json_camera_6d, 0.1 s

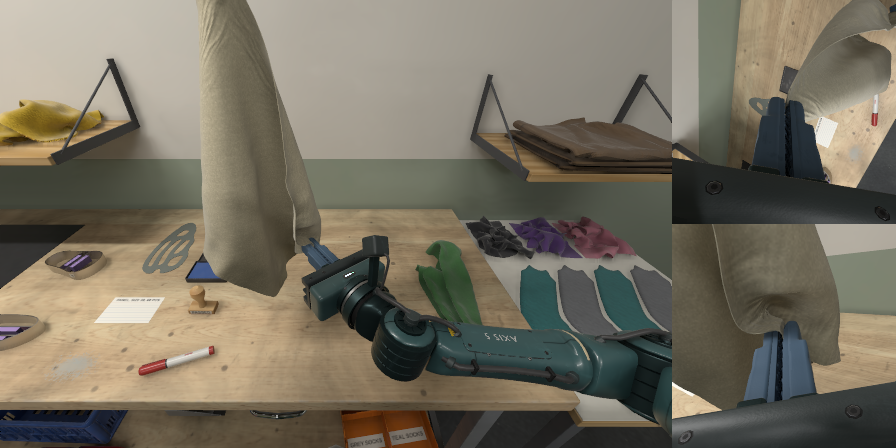R -42 39 454, -56 -46 68, 83 -32 46, 2. L -129 -260 286, -1 46 89, -2 89 -46, 2. Base. Head 0 34. Camera 1204, 0 -83 -56
{"right": {"position": [-0.042, 0.039, 0.454], "rotation": [-0.007, -0.826, -0.563, 0.825, -0.323, 0.464], "gripper": 0.002}, "left": {"position": [-0.129, -0.260, 0.286], "rotation": [1.000, 0.028, 0.000, -0.025, 0.888, -0.459], "gripper": 0.002}, "base": [0.000, 0.000, 0.000], "head": [0.000, 0.599]}

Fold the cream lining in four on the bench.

{"right": {"position": [-0.027, 0.033, 0.451], "rotation": [-0.007, -0.826, -0.564, 0.721, -0.395, 0.570], "gripper": 0.000}, "left": {"position": [-0.135, -0.257, 0.287], "rotation": [0.999, 0.037, -0.004, -0.035, 0.884, -0.466], "gripper": 0.000}, "base": [0.000, 0.000, 0.000], "head": [0.000, 0.600]}
